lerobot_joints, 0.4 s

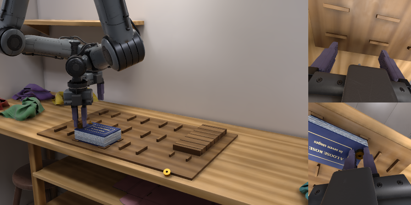R joints 19 -1 -87 83 -74 -70 -83, 115 92 71, 0 0 -100, -89 46 0, 19. L joints -25 -5 24 111 -52 -82 -35, 242 310 91, 0 0 -100, -89 -45 0, 94. Torso joints 699. Base. Camera -214 -990 452, 49 83 -27, 86 -51 0
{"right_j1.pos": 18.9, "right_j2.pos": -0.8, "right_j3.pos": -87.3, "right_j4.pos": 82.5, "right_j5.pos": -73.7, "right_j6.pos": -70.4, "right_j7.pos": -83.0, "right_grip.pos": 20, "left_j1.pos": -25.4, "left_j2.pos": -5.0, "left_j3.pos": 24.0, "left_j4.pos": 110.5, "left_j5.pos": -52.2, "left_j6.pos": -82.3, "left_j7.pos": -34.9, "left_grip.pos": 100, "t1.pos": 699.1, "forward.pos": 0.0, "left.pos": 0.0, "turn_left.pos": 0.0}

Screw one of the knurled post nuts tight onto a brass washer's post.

{"right_j1.pos": 16.0, "right_j2.pos": -0.1, "right_j3.pos": -84.0, "right_j4.pos": 82.9, "right_j5.pos": -72.3, "right_j6.pos": -73.3, "right_j7.pos": -76.1, "right_grip.pos": 12, "left_j1.pos": -25.4, "left_j2.pos": -5.1, "left_j3.pos": 24.1, "left_j4.pos": 110.6, "left_j5.pos": -52.2, "left_j6.pos": -82.3, "left_j7.pos": -34.9, "left_grip.pos": 100, "t1.pos": 699.1, "forward.pos": -0.2, "left.pos": -0.2, "turn_left.pos": 0.0}
